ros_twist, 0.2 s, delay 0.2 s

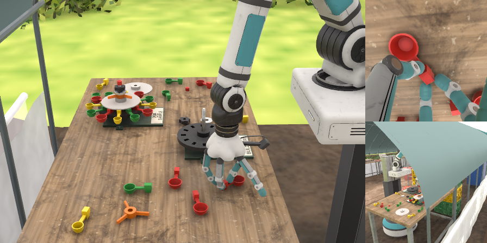R 377 130 30, 0 0 -100, 85 53 0, 22, tips 0 -18 146, 112 -37 129, 12 16 147, -12 16 147, -112 -36 130. Base. Camera 491 1125 722, 0 -89 -46, -100 1 -1

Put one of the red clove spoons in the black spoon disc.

twist: {linear: {x: 0.009, y: -0.076, z: 0.098}, angular: {x: 0.04, y: 0.01, z: -0.42}}
gripper: {position: 0.004}
thumb: {thumb_x: 0.000, thumb_y: 0.008, thumb_z: -0.002}
index: {index_x: -0.012, index_y: 0.004, index_z: 0.012}
middle: {middle_x: 0.000, middle_y: 0.000, middle_z: 0.000}
ring: {ring_x: -0.002, ring_y: 0.005, ring_z: -0.001}
little: {little_x: 0.017, little_y: 0.006, little_z: 0.013}
cmd_vel: {linear: {x: 0.000, y: 0.000}, angular: {z: 0.00}}
